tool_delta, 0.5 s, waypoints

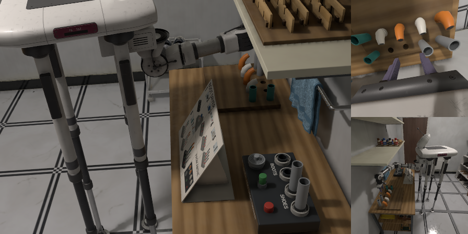R 368 904 1781, -1 100 0, -2 0 100, 53. Base. Camera 1091, -4 58 81, 100 7 0

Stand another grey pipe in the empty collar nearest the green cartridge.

R490558527500499500500
